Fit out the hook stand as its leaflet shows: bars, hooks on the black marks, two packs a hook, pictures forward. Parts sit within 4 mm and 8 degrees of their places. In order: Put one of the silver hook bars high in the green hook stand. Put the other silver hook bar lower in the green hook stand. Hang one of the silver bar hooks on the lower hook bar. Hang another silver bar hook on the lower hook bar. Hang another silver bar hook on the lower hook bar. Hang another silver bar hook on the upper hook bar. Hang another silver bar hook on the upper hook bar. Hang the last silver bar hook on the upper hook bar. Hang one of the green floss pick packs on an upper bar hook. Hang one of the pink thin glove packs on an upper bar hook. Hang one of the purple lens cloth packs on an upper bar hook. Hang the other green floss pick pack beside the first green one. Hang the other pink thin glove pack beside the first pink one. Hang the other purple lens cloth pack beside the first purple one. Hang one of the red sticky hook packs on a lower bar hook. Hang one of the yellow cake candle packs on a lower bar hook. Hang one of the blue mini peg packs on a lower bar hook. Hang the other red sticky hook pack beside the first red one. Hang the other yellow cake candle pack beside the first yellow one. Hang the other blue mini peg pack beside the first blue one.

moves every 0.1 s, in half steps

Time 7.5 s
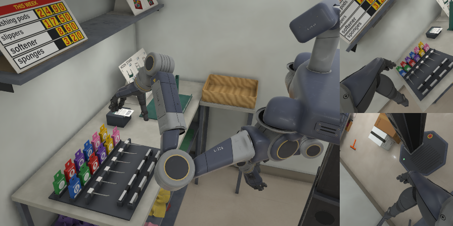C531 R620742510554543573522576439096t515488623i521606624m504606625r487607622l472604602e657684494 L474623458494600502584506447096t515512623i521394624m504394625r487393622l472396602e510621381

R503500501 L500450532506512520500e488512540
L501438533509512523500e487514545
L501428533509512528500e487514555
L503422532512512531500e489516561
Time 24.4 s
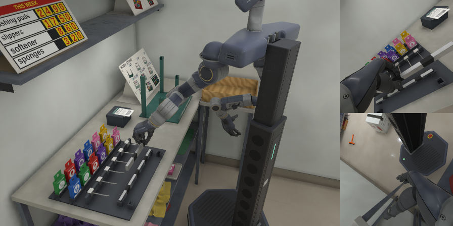C531 R613742622568543560509576436096t515488623i521606624m504606625r487607622l472604602e646685598 L477694513499600500596501472007t515461624i524439625m506438624r490457556l478458551e516666569

L493450591501500504500e545464575
L495454592502502506500e559464575
L498458594502502508500e575462571
L500460595502500508500e588458566
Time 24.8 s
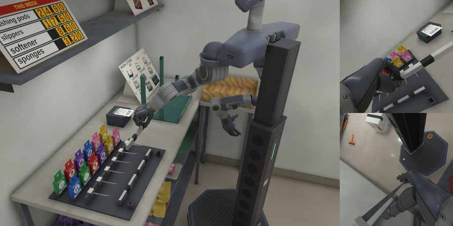C531 R613742622568543560509576436096t515488623i521606624m504606625r487607622l472604602e646685598 L476684534494600501596506471007t515461624i524439625m506438624r490457556l478458551e529658586

L505462596502500508500e600456558
L509462595503500510500e614456546
L510462594503500510500e622456532
L511464596503500510500e624456517
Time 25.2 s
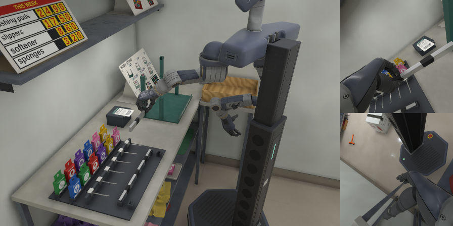C531 R614742622568543560508576436096t515488623i521606624m504606625r487607622l472604602e646685598 L477676555488599503595513472007t515461624i524439625m506438624r490457556l478458551e554648596

L513466596503500512500e627458502
L517466597503502512500
L519466596503502510500
L517466597503500512500
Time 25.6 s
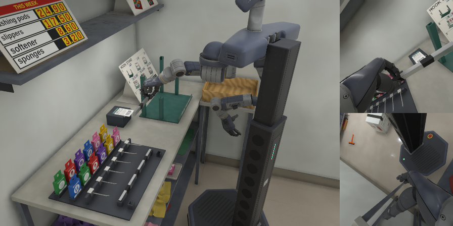C531 R614742622568543560508576436096t515488623i521606624m504606625r487607622l472604602e646685598 L480670575481598504594520471007t515461624i524439625m506438624r490457556l478458551e581639594

L517468597503500512500e585458469
L519470596503500512500e575456470
L519472596503500512500
L517472597503500512500
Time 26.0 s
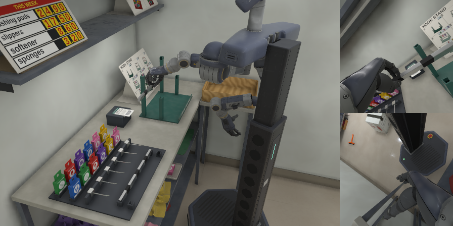C531 R614742622568543560508576436096t515488623i521606624m504606625r487607622l472604602e646685598 L484662600471596506591529472007t515461624i524439625m506438624r490457556l478458551e597630588

L515472597503500512500
L515476597503500512500
L513478598503500512500
L509480597505500511500
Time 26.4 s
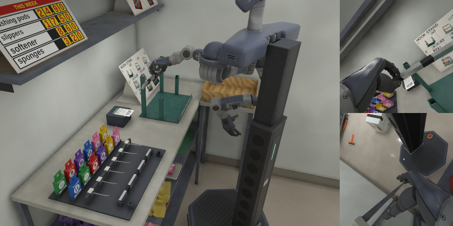C531 R614742622568543560508576436096t515488623i521606624m504606625r487607622l472604602e646685598 L486657622463593508588538473007t515461624i524439625m506438624r490457556l478458551e601628585

L505482598505500511500e480522509
L503484598503500510500e471524516
L499488599503500510500e462528520
L495492599504500509500
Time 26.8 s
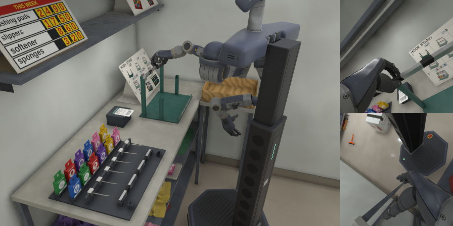C531 R614742622568543560508576436096t515488623i521606624m504606625r487607622l472604602e646685598 L486654646456589510585545473007t515461624i524439625m506439624r490457556l478458551e595634588

L491494598504500507500
L488496596503502505500
L484500589502502506500e436500533
L484504579
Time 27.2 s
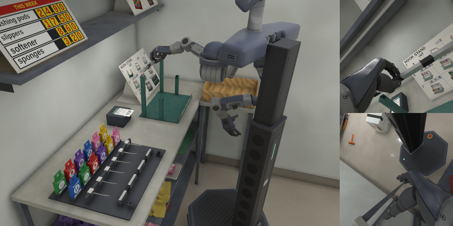C531 R614742622568543560508576435096t515488623i521606624m504606625r487607622l472604602e646685598 L483654667452587510583549473007t515461624i524439625m506438624r490457556l478458551e582637595

L487504559503500503500
L489506538
L494502516
hold
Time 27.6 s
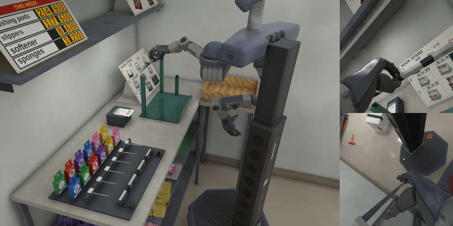C531 R614742622568543560508576435096t515488623i521606624m504606625r487607622l472604602e646685598 L480655675451586511583550474007t515461624i524439625m506439624r490457556l478458551e573637598

hold
hold
hold
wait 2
L500498494
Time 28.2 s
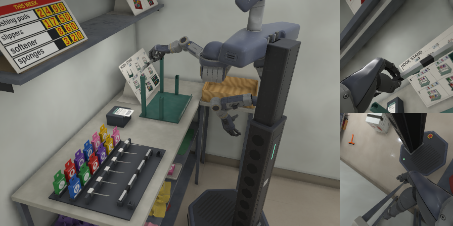C531 R614742622568543560508576435096t515488623i521606624m504606625r487607622l472604602e646685598 L481655675451586511583550474007t515461624i524439625m506438624r490457556l478458551e573637598

hold
hold
hold
L499498498
L499502498
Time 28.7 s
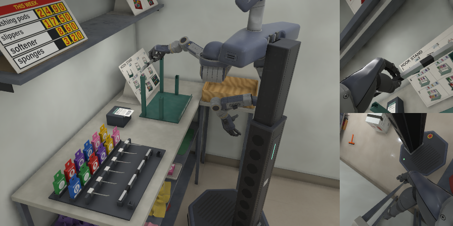C531 R614742622568543560508576436096t515488623i521606624m504606625r487607622l472604602e646685598 L481656674451586511583550474007t515461624i524439625m506438624r490457556l478458551e573637598

L499506496502500499500
L499510496
L499510496502500501500
L499508498
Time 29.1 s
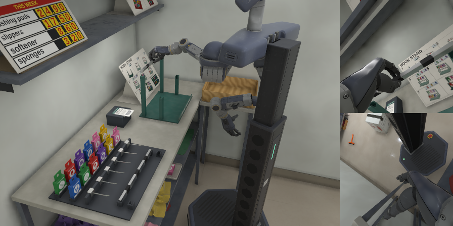C531 R614742622568543560508576436096t515488623i521606624m504606625r487607622l472604602e646685598 L480658674451586512583551475007t515461624i524439625m506438624r490457556l478458551e573638597

L501508498
L502508499
L504508499502500499500
L503508497503500497500
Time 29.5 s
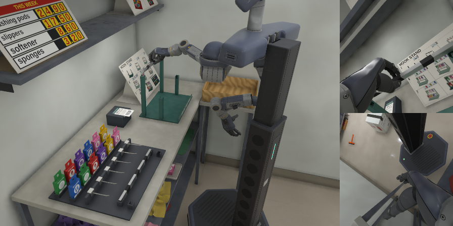C531 R614742622568543560508576435096t515488623i521606624m504606625r487607622l472604602e646685598 L480660675451586513582551475007t515461624i524439625m506438624r490457556l478458551e573640597

L503508497505500495500
L501504498504500491500
L501502498499500488500
L498498499496500485500e491464515
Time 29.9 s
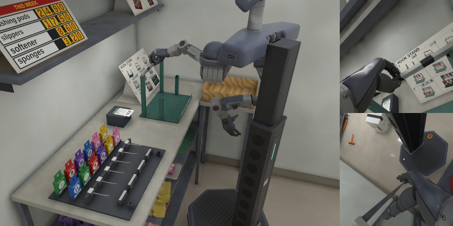C531 R614742622568543560508576436096t515488623i521606624m504606625r487607622l472604602e646685598 L481662675457589514586546476007t515461624i524439625m506439624r490457556l478458551e572638598

L496500499495500481500
L495498497493500475500
L493500498490500472500
L491504498491500473500t502484494i499508497m499509496
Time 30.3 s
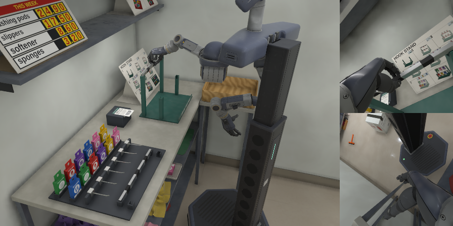C531 R614742622568543560508576436096t515488623i521606624m504606625r487607622l472604602e646685598 L480662675473596509592528474007t515460623i524439625m506438624r490457556l478458551e567628602

L493506498493500475500
L493510498494500477500
L495514497495500481500
L495512497495500483500
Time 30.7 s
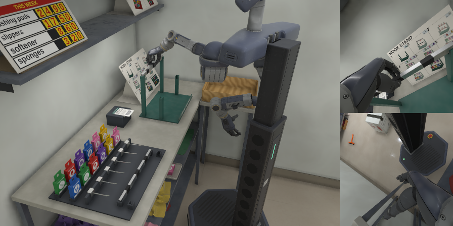C531 R614743622568543560508576436096t515488623i521606624m504606625r487607622l472604602e646685598 L479665675490599504596510473007t515460624i524439625m506438624r490457556l478458551e559622604

L495506497496500485500
L497502497497500488500
hold
hold
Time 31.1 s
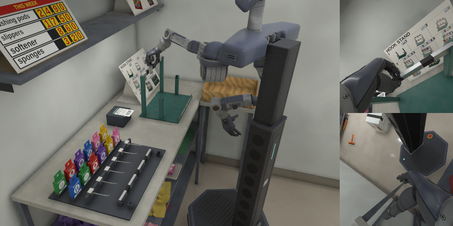C531 R614742622568543560508576436096t515488623i521606624m504606625r487607622l472604602e646685598 L479666675499600501596501473007t515460624i524439625m506438624r490457556l478458551e553619604

L499498498
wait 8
Lt501491497i499504499m500505498
Lt500499500i500501500m500501500
Lt500501500i500499500m500499500
Lt500502500i500497500m500497500
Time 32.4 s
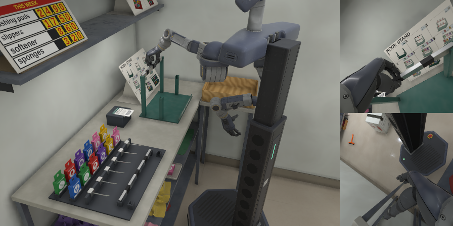C531 R614742622568543560508576436096t515488623i521606624m504606625r487607622l472604602e646685598 L479665675499600501596501473009t515462624i524438625m506438625r490457556l478458551e553619604

Lt500503500i500496500m500496500
Lt500509500i500494500m500495500r500501502l500501501
Lt500509500i500497500m500497500r500501504l500502503
Li500499500m500499500l501502506
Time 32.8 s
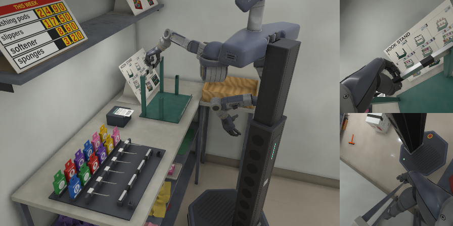C531 R614742622568543560508576436096t515488623i521606624m504606625r487607622l472604602e646685598 L479665675499600501596501473022t515470624i524433625m506433625r490458558l478459552e553619604

Lr500501506l500500504
Ll500500502
L501492496r500500503l500500502
L501478496r500500502
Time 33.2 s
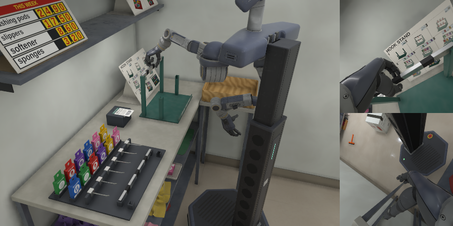C531 R614742622568543560508576436096t515488623i521606624m504606625r487607622l472604602e646685598 L479665675499600501596501473024t514473624i524433625m506433625r490459563l478460556e553619604

L499466490r500500502
L494464479l500500502
L487464460r500500502
L481464435
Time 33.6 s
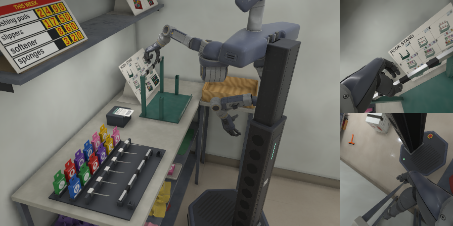C531 R614742622568543560508576435096t515488623i521606624m504606625r487607622l472604602e646685598 L477658671499600501596501473024t514473624i524433625m506433625r490459565l478460559e556616604

L478464415e540476496
L478468402l501501501e538472496
L480476394e534478495
L483486391e530480494
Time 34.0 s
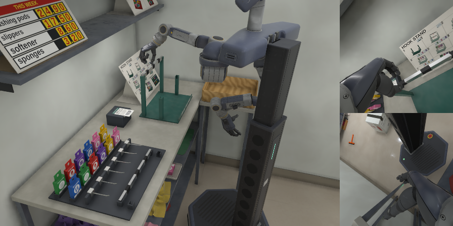C531 R614742622568543560508576436096t515488623i521606624m504606625r487607622l472604602e646684598 L473651651499600502596501473024t514473624i524433625m506433625r490459566l479461560e566611603

L487494390e529478492
L494502390
L496510389
L498518391498500499500
